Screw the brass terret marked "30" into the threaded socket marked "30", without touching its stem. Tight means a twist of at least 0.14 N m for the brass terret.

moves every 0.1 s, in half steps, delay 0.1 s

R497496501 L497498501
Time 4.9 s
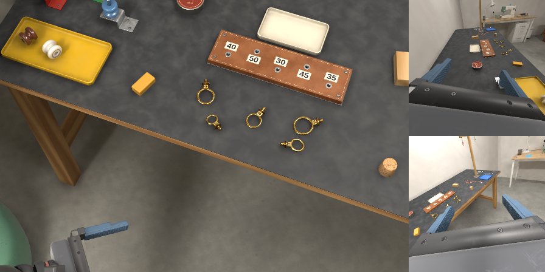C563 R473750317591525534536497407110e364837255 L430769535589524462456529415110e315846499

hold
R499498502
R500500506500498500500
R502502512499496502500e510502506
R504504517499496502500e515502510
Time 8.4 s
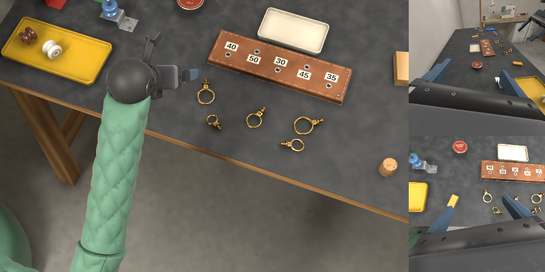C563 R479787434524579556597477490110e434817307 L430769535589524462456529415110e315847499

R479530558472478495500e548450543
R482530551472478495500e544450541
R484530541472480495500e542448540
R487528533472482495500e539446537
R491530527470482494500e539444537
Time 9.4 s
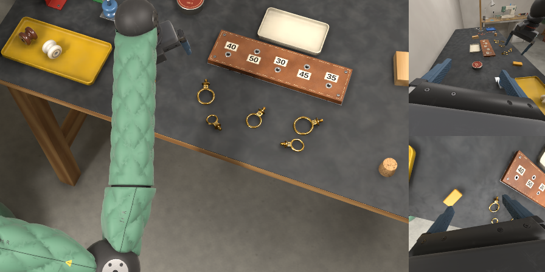C563 R476804450520597516591476534110e453790321 L429769535589524462456529415110e315847499

R515518489473490493500e523444524
R519516484473490493500e522444526
R523514479472492495500e519448523
R525510475472494495500e517450522
R528508473474496494500e516448519
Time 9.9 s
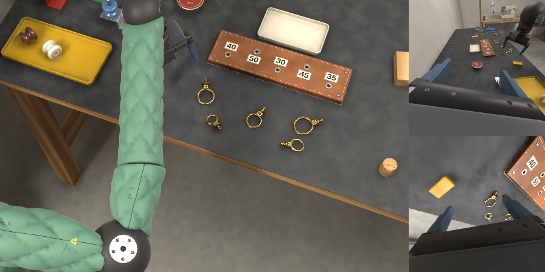C563 R483810446526596490586482549110e460771326 L429769535589524462456529415110e315846499

R529504471476496495500e514452519
R530502469476496495500e512454518
R530498467476498495500e510456517
R530496467476498495500e509458516
R530494467478498496500e507460514
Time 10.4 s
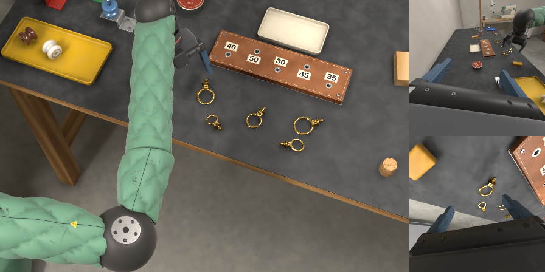C563 R490811438530591472584489554110e463761328 L429769535589524462456529415110e315847499

R529494466481500494500e507464516
R527492465483502495500e506468513
R526490467484500496500e505470515
R525488469484500498500e504470512
R522488472486502497500e503478514
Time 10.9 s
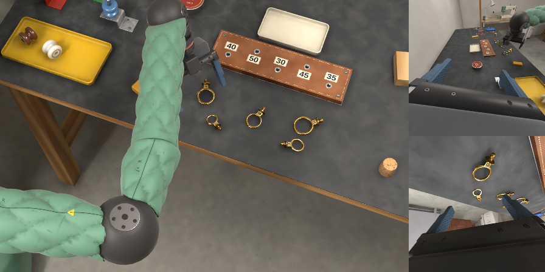C563 R499810429534583456583496555110e464748328 L429769535589524462456529415110e315846499

R519488475488502497500e503480514
R518488477490502498500e502482512
R514488480490502498500e502484516
R511490483493500497500e502486516
R508492486494500498500
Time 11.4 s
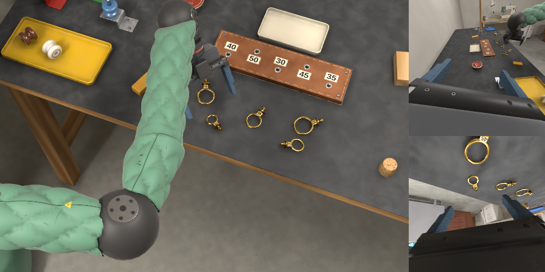C563 R504808423534579448584499554110e465743328 L429769535589524462456529415110e315846499

R506492490496500499500
R502494494496500500500
R501496496
hold
hold
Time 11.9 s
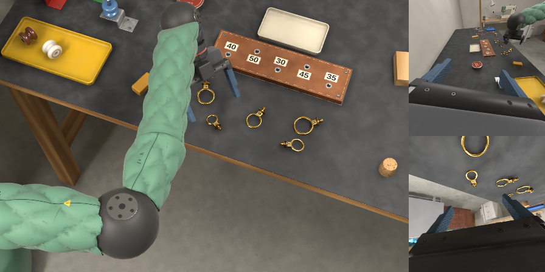C563 R506808421535577446584501554110e465741328 L429769535589524462456529415110e315847499

R496496500
hold
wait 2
R496494500
R496492500
hold
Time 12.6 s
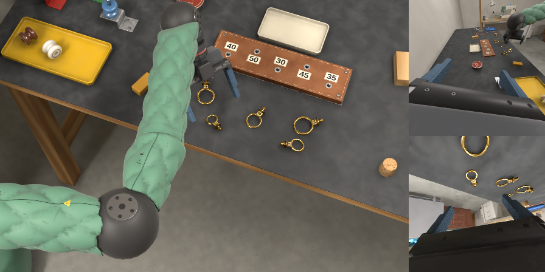C563 R505807421535577446584501554110e465741328 L429769535589524462456529415110e315847499

hold
hold
R497502501501500498460e501496518
R496508500501500498460e501488518
R495514502500500500460e502484522
